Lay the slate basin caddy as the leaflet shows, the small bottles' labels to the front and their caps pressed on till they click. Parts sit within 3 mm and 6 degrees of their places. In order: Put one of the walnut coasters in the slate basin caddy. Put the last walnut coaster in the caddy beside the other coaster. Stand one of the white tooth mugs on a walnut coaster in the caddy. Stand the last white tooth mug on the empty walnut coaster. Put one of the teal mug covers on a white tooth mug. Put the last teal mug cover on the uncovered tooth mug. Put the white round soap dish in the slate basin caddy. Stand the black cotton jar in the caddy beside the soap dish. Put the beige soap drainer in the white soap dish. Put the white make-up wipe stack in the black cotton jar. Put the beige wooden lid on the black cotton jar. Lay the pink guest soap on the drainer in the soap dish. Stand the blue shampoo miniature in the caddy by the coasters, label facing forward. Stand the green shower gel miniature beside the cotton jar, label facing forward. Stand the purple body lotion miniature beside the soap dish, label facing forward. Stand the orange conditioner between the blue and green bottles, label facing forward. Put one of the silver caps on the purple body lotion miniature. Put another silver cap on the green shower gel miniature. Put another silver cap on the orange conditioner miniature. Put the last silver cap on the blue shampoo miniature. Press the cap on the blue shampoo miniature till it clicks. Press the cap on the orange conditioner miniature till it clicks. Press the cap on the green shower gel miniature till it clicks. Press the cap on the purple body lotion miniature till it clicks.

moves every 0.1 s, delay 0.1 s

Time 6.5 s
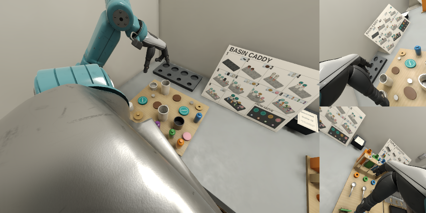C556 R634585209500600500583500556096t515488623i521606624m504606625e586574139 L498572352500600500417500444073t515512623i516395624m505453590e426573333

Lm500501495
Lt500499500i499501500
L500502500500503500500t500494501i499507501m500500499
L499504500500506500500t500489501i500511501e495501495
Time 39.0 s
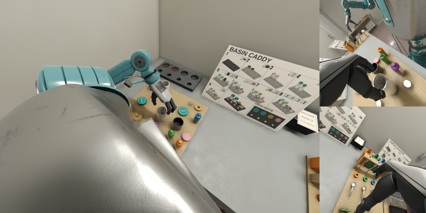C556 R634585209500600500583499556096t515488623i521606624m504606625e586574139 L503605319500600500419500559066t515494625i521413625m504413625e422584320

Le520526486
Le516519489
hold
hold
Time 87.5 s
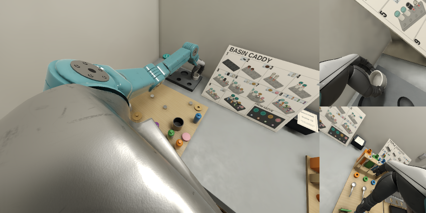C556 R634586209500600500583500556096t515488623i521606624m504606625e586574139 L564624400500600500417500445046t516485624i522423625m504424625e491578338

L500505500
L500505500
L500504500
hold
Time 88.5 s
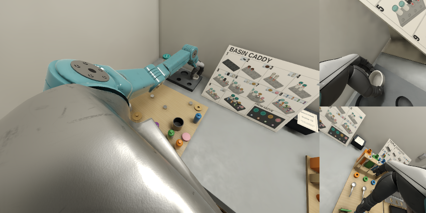C556 R634586209500600500583500556096t515488623i521606624m504606625e586574139 L564626400500600500417500445048t516486624i521423625m504424625e492579338

Lt500501500i500497500m500497500
Lt500502500i500497500m500497500
Lt500506500i500494500m500493500
Lt500505500
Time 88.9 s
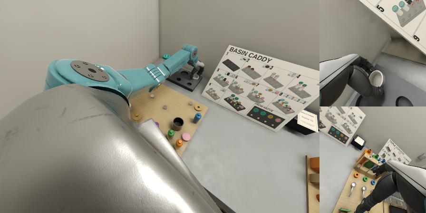C556 R634586209500600500583500556096t515488623i521606624m504606625e586574139 L564626400500600500417500445053t516488624i522420625m504420625e492579338

Lt499503500
hold
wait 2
L500499500
hold
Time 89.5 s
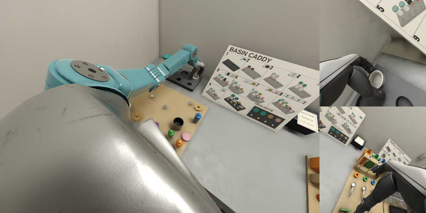C556 R634586209500600500583500556096t515488623i521606624m504606625e586574139 L564626400500600500417500445063t515492624i522415625m504415625e492579338

L500494500
L500486500
L499479497500503500500t500501500i500498500m500498500
L496477491500508500500
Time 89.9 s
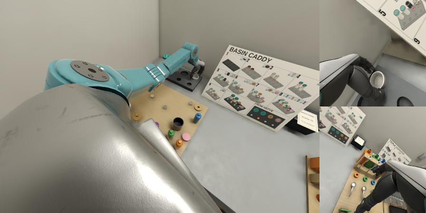C556 R634586209500600500583500556096t515488623i521606624m504606625e586574139 L564623400500600500417500445063t515492624i522415625m504415625e491578338

L494480482500513500500
L491484474500516500500
L489487466499518500500
L486489457499519500500
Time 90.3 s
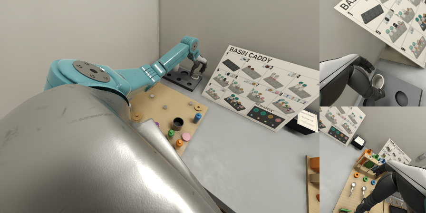C556 R634586209500600500583500556096t515488623i521606624m504606625e586574139 L562615394500600501410500456065t515493624i522413625m504413625e485580339

L484490452499518501500
L484491451499517501500
L485493453499517500500
L485494455499518500500
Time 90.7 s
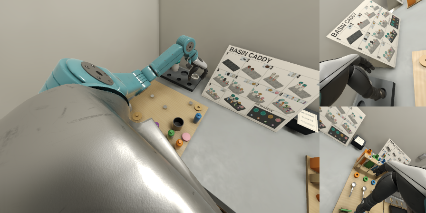C556 R634586209500600500583500556096t515488623i521606624m504606625e586574139 L556610376500600501402500481065t515493624i522413625m504413625e474586337

L486494456499519500500
L486494457499520500500
L486494458499520500500
L486494458499519501500
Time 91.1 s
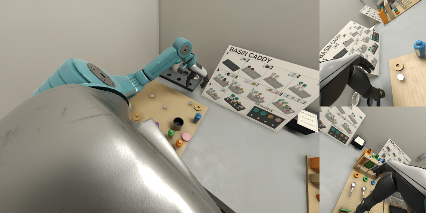C556 R634586209500600500583500556096t515488623i521606624m504606625e586574139 L549607355500600501401500511065t515493624i522413625m504413625e466589336

L486494457499519501500
L487494457499520500500
L487494457499520500500
L486494457499519500500e498505496
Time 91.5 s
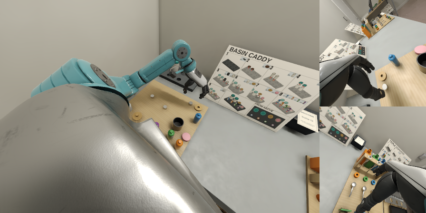C556 R634586209500600500583500556096t515488623i521606624m504606625e586574139 L544605339500600501406499535065t515493624i522413625m504413625e462590335

L486494458499519500500e500505496
L487494459499519500500e502504497
L488495464499517501500e503502497
L491496472499512501500e504502498
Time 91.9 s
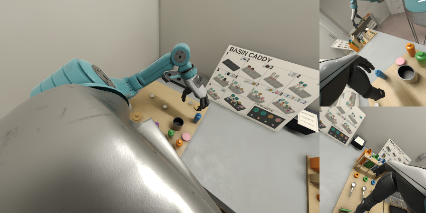C556 R634585209500600500583500556096t515488623i521606624m504606625e586574139 L538602321500600501420500560065t515493624i522413625m504413625e461591333

L495498483500507500500
L498499493500503500500
hold
hold
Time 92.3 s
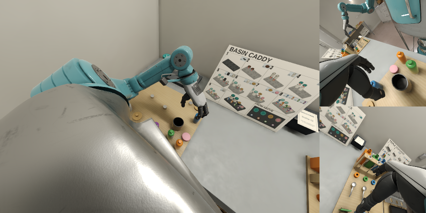C556 R634586209500600500583500556096t515488623i521606624m504606625e586574139 L535600311500600501431499572065t515493624i522413625m504413625e462592333

hold
Le497495504
Le492487512
Le488480517
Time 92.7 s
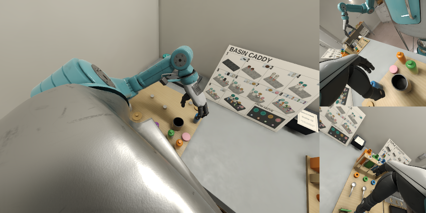C556 R634585209500600500583500556096t515488623i521606624m504606625e586574139 L535600311500600501431499572065t515493624i522413625m504413625e461591333

Le488476518
Le490479515
hold
hold
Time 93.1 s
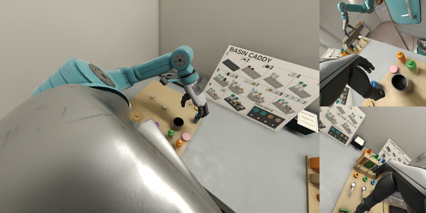C556 R634586209500600500583499556096t515488623i521606624m504606625e586574139 L535600311500600501431499572065t515493624i522413625m504413625e457582340

hold
hold
L492504497
L484509493
L475518490499500500500
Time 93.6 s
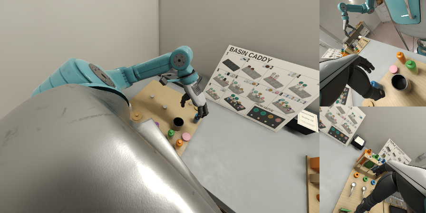C556 R634586209500600500583500556096t515488623i521606624m504606625e586574139 L534600311500600500431500572065t515493624i522413625m504413625e455581340

L473524489
L480525492
L491521496500501500500
L498512499
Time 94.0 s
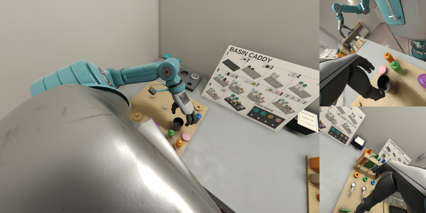C556 R634585209500600500583499556096t515488623i521606624m504606625e586574139 L524610307500600500431500572065t515493624i522413625m504413625e442580337

hold
hold
hold
L500505500
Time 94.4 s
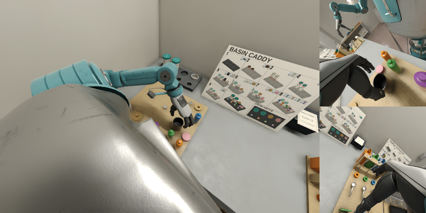C556 R634586209500600500583500556096t515488623i521606624m504606625e586574139 L523613306500600500431500573065t515493624i522413625m504413625e440581336

L500511500
L500515501500499500500
L500516501t500497500i500503500m500503500
L500515500t500495500i500505500m500505500
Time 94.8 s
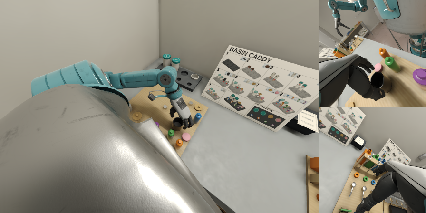C556 R634586209500600500583500556096t515488623i521606624m504606625e586574139 L523616306500600500431500572065t515493624i522413625m504413625e440582335

L500512500m500505500
L500507500t500495500i500505500m500505500
Lt500496500i500505500m500505500
Lt500496500i500505500m500505500
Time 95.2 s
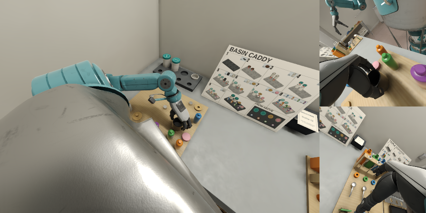C556 R634586209500600500583500556096t515488623i521606624m504606625e586574139 L523622307500600500431500572054t515488624i522419625m504419625e439583334

Lt500496500i500505500m500505500
Lt500501500i500505500m500501500
Lt500496500i499502500m500501500
Lt501487498i499506499m500503499
Lt501478496i499511498m500507498
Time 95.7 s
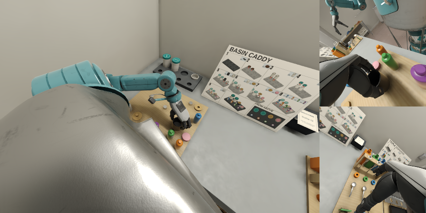C556 R634586209500600500583500556096t515488623i521606624m504606625e586574139 L523622307500600500431500572049t515487625i521423626m504422626e439583334

L500499500t501478496i500512498
L500491500t501478496i500515497m500509498
L500482502500499500500
L502477509500494500500
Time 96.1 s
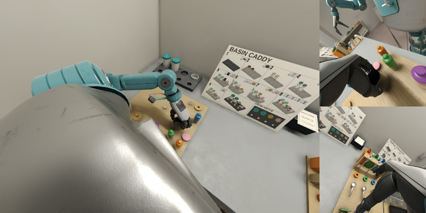C556 R634586209500600500583500556096t515488623i521606624m504606625e586574139 L523620307500600500431500572046t515484624i521423625m504422625e439583334

L504476518500489500500
L506476528500485500500
L508477536500483500500
L510479543500483500500
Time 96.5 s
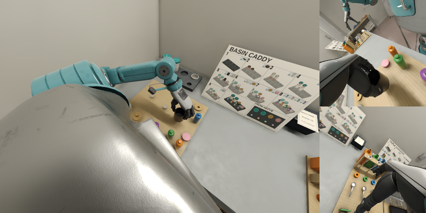C556 R634586209500600500583500556096t515488623i521606624m504606625e586574139 L525610314500600500421500562046t515485624i522424625m504423625e438578337

L511481547500484500500
L511482546501483500500
L510484544501482500500
L510487544501481500500
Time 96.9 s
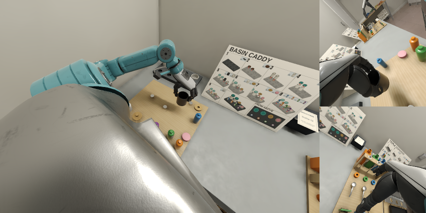C556 R634586209500600500583500556096t515488623i521606624m504606625e586574139 L530601335500600500407500537046t515485624i522424625m504423625e440573341

L510489544500481500500
L510492544500481500500
L510494543500481500500
L510497543501481500500
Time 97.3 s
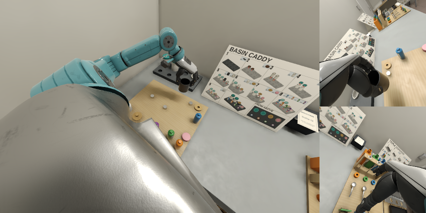C556 R634586209500600500583500556096t515488623i521606624m504606625e586574139 L534597354500600499400500510046t515485624i522424625m504423625e444571344

L510499543501481500500
L510502544501482500500
L510505544501482500500
L510507544501481500500
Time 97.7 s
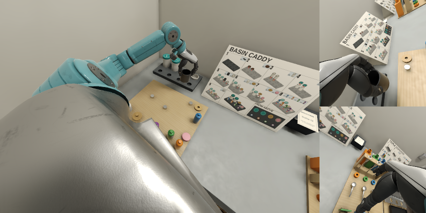C556 R634586209500600500583500556096t515488623i521606624m504606625e586574139 L538597372500600500401499483046t515485624i522424625m504423625e450571345

L510509543501481500500
L510512545501482500500
L511515547501484500500
L511517547501484500500
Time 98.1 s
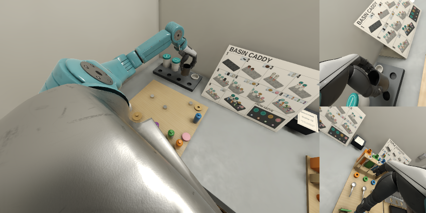C556 R634585209500600500583500556096t515488623i521606624m504606625e586574139 L542601391499600499410499457046t515485624i522424625m504423625e460572347

L510519544501483500500
L509519537501482500500
L507519528501483500500
L504519517502489500500
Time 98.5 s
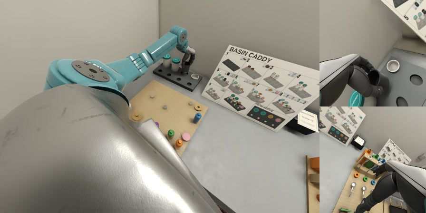C556 R634586209500600500583500556096t515488623i521606624m504606625e586574139 L546609408499600499423499436046t515485624i522424625m504423625e473572347

L502518508
L501511503501499500500
hold
hold
